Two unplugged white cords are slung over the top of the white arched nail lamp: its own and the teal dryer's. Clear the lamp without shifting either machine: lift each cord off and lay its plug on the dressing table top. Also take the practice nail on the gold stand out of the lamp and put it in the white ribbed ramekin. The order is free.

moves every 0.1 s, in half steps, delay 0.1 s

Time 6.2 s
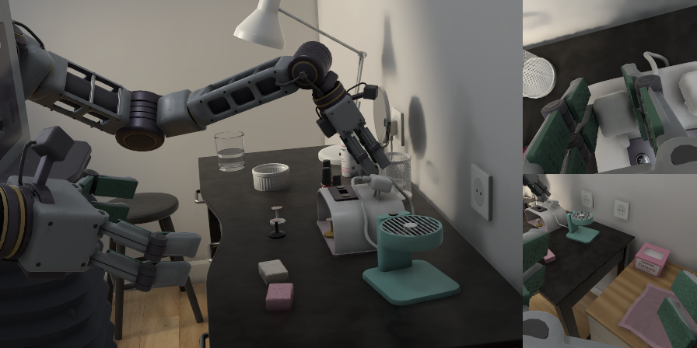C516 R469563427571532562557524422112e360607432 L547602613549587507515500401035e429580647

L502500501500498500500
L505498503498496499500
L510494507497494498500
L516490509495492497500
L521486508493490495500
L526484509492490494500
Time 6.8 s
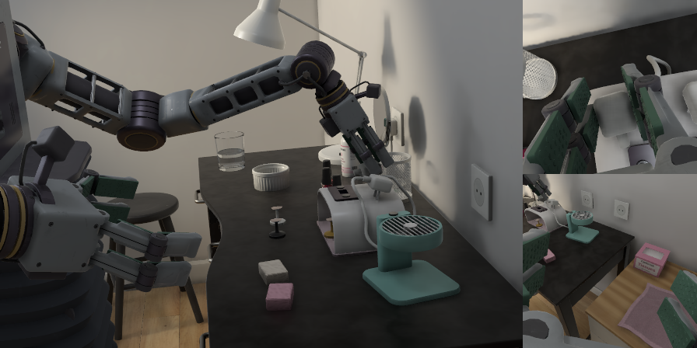C516 R469563427571532562557524422112e360607432 L550601614550586507519497402035e431579645

L531486508492492494500
L536490508490492493500
L537498507487490493500
L537504507485490494500
L536510508483488496500
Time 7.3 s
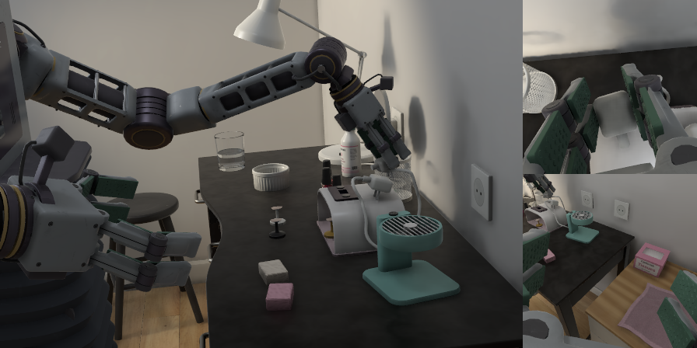C516 R469563427571532562557524422112e360607432 L560600616553585503527486405035e436577641

L532518513483486500500
L528526515483480503500
L524532517482478504500
L518538520484474506500
L512542521484474508500
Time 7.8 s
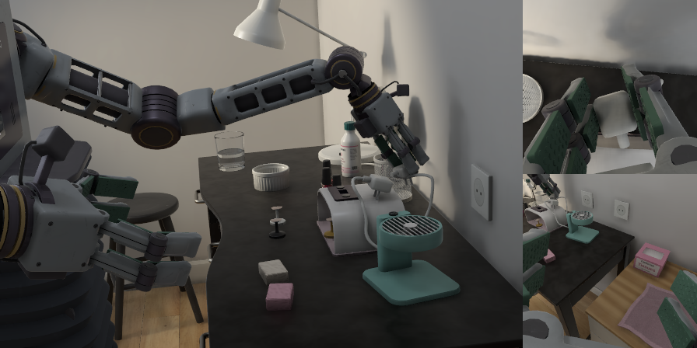C516 R469563427571532562557524422112e360607432 L567606619552585498540474412035e440576636

L506542522486474510500
L504540522489474509500e518484486
L500540520493476507500e513486489
L497536518494482505500
L497532515495486504500
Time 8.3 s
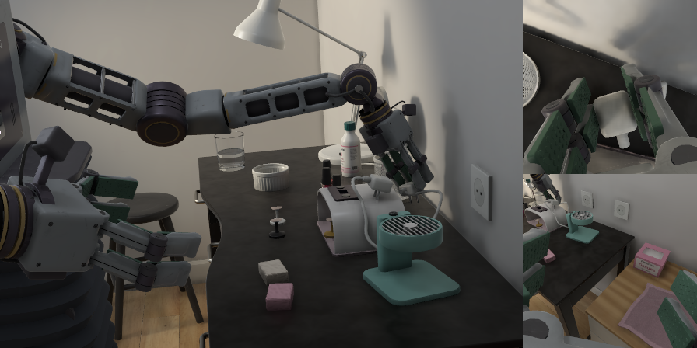C516 R469563427571532562557524422112e360607432 L570618625545589499562468428035e443574632

L495526514496490502500
L496518509499494502500
L495514507499496502500
L498508503
L498506503
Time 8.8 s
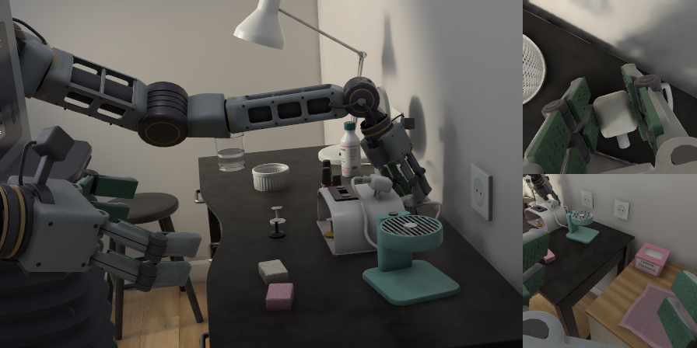C516 R469563427571532562557524422112e360607432 L570624628543590500568468434035e444574631

hold
hold
hold
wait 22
L499498502500500500500
hold
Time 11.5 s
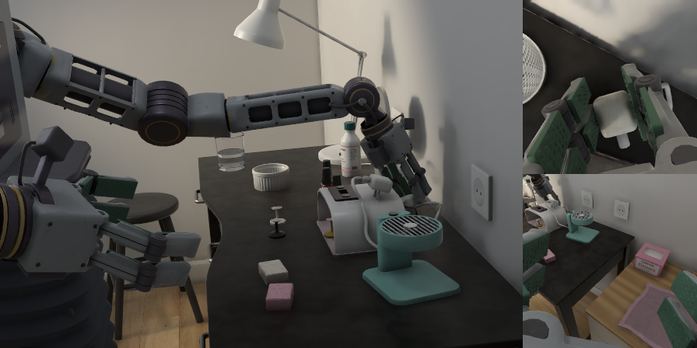C516 R469563427571532562557524422112e360607432 L570624628543590499568467434035e444573630

hold
hold
hold
L497498500500500500519
hold
hold
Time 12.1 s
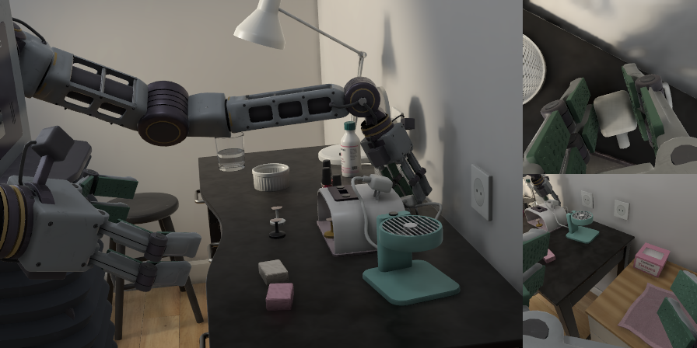C516 R469563427571532562557524422112e360607432 L570624628543590499568467434049e444573630

hold
L494494501
L486482502503500500500
L477468505
L470448501505504496500
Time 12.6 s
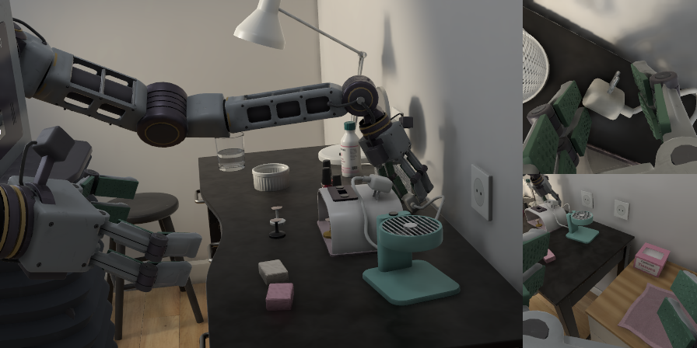C516 R469563427571532562557524422112e360607432 L568622628543590500568468434054e442575633

L467430498507510493500
L462416488513516492500
L456414483517518490482
L441434475518520488500
L428460473517520487500
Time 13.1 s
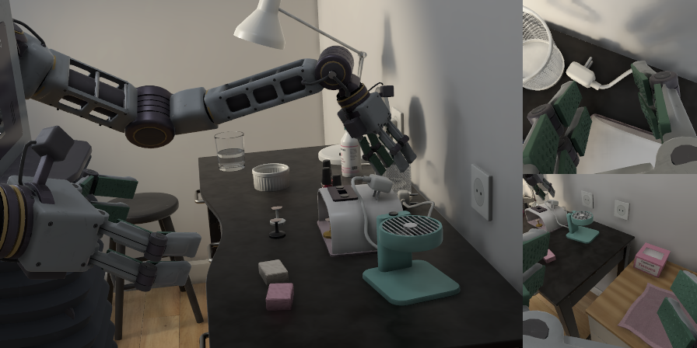C516 R469563427571532562557524422112e360607432 L557603624551586505556472422043e432578645

L416480470517520487500e434530544
L410492468518520488500
L405502464517520490500
L402504465518522488500
L397506461518522488500
